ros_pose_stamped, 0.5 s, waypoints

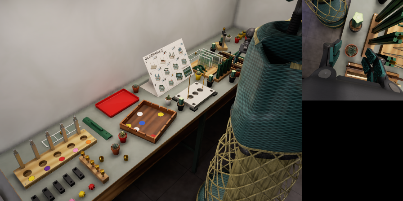R 704 -4 114, -27 22 -94, 63 77 0, 68. Base. Camera -1096 533 1134, 78 7 -62, 8 -100 0
pose: {position: {x: 0.7038, y: -0.0039, z: 0.1139}, orientation: {x: -0.332, y: -0.927, z: -0.060, w: 0.166}}
gripper: {position: 0.0683}
base: {forward: 0.0000, left: 0.0000, turn_left: 0.000}

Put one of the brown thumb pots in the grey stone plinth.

pose: {position: {x: 0.7015, y: -0.0013, z: 0.0500}, orientation: {x: -0.335, y: -0.926, z: -0.061, w: 0.162}}
